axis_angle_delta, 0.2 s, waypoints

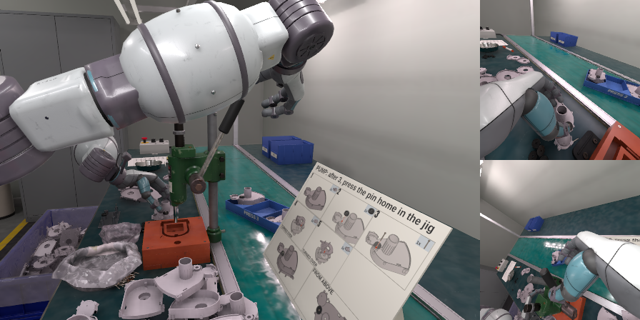R 945 -225 1202, -45 79 -42, 88 31 -36, 72, tips 21 11 153, 30 104 155, 6 104 154. L 744 147 832, 56 -28 -78, -45 -89 0, 52, tips 22 -22 153, 33 -94 155, 9 -94 154. Base. Camera 724 -904 1231, 26 94 -23, 96 -27 1

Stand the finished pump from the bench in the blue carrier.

right position: 0.0 0.0 0.0; rotation: -0.93 0.29 0.21 0.2; gripper: 7.3; thumb: 0.0 -0.1 0.0; index: 0.0 0.0 0.0; middle: 0.0 0.0 0.0
left position: 0.0 0.0 0.0; rotation: 0.03 0.03 1.00 1.0; gripper: 5.1; thumb: 0.0 -0.2 0.0; index: 0.0 0.1 0.0; middle: 0.0 0.1 0.0
base: 0.0 0.0 0.0
